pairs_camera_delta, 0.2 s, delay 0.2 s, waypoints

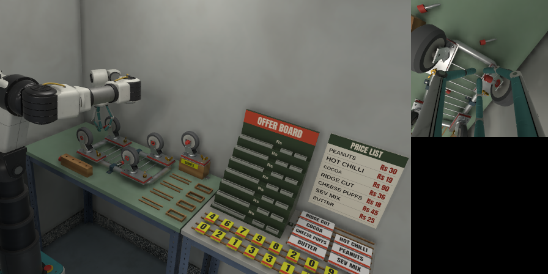R -556 -46 1830, -10 85 51, 49 -41 77, 21, tips 0 -17 200, 15 9 199, -15 9 199. Base. Camera 981, 13 -88 -45

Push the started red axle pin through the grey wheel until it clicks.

position x=+1 y=-1 z=+0 grip=-13 thumb thumb_x=+0 thumb_y=+8 thumb_z=+0 index index_x=-6 index_y=-3 index_z=+0 middle middle_x=+4 middle_y=-3 middle_z=+0 | base forward=+0 left=+0 turn_left=+0.0
